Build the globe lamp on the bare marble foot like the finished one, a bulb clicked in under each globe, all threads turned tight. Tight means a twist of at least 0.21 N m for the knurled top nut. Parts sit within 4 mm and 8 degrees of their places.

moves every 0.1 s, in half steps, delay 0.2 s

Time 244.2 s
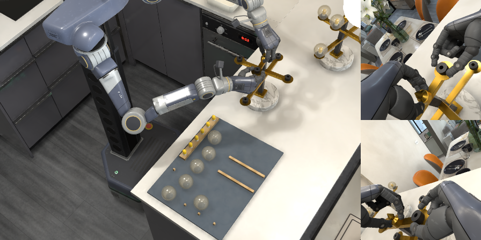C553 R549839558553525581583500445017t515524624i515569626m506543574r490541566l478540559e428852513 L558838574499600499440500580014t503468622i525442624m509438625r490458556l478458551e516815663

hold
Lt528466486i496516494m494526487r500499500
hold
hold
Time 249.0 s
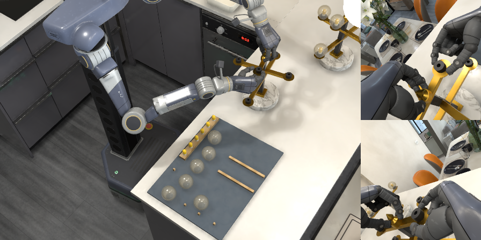C553 R550839558553525581583500445017t515524624i515570625m506544574r490541566l478540559e427852513 L559838575500600499438500578013t506467622i524439624m506439624r490458556l478459551e516814665

hold
hold
Lt521473488i497516494r500499500
L494498499501494502500
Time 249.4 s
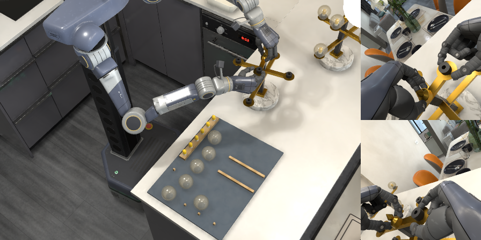C553 R550839558553525581583500445017t515524624i515570625m506544575r490541566l478540559e427852513 L559837576500600499429501570014t508467622i524438624m507439624r489457556l478459551e516814665

L492498499501478502500
L492498499500460500500e506484485
Ri501499500 L490498497500452500500
L490498497500454500500
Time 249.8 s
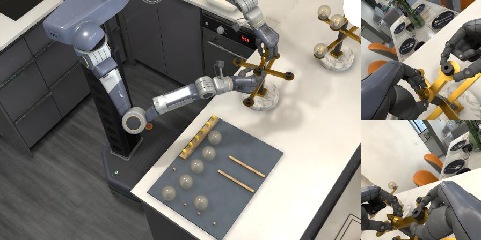C553 R550839558553525581583500445017t515524624i515570625m506544575r490541566l478540559e427852513 L559837576499600499422500562015t513468623i524437625m507440624r490457556l478459551e516813664

Ri500498500 L491498495500470500500i497519493m498512494
hold
Lt509472487i497520492m499508496
Lm501504498
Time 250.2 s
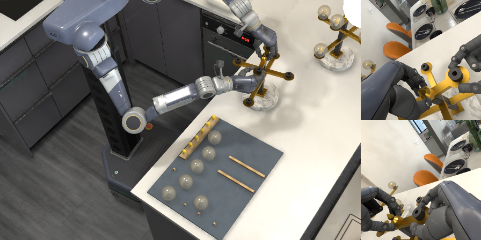C553 R550839558553525581583500445017t515524624i515570625m506544575r490541566l478540559e428852513 L559837577500600499408500539014t519468623i524436625m505444623r490457556l478459551e517811661

L495498494500496500500
L492498493501480502500t507472488
L492498493501462502500
Ri500497500 L494498492500454500500e508482461
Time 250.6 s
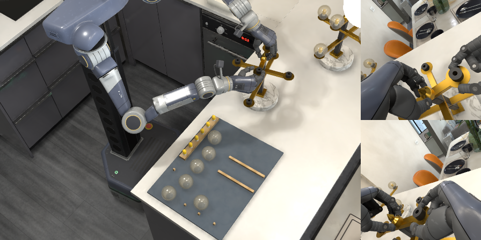C553 R550839558553525581583500445017t515524624i515570626m506544575r490541566l478540559e428852513 L558837577500600499407500536013t520468623i523436625m506445622r490457556l478459551e517811661

L494498492500456500500t505472488
L494498492500472500500
L495498494500488500500
hold
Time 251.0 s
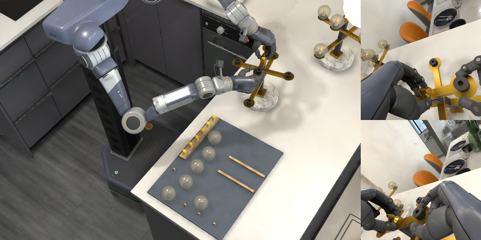C553 R549839558553525581583500445017t515524624i515570626m506544574r490541566l478540559e428852513 L558837577500600499400500506013t519468623i523436625m506444622r490457556l478459551e518808653

Ri500497499
Lt503479492i498516495m500503499
Ri500497499 L498496494t501493498i499505499m500501500
Lt500501500i500499500m500499500
Ri500497499 L496496495t501502500i499498500m500498500
Lt501502500i500497500m500496500
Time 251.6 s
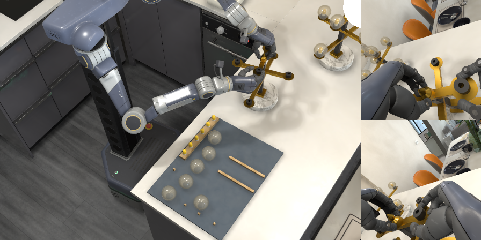C553 R550839558553525581583500445017t515524624i515570625m506544574r490541566l478540559e428852513 L558837576500600499400500504014t518469624i524435625m506444623r490457556l478459551e519807653

Lt501503500i500496500m500496500
Lt499508500i500493500m500486501r500502503l500500503
Lt498507500i500496500m501484502r500501503l500501503
Ri500498500 Lt497504500i500498500m501490502r500502506l501502506
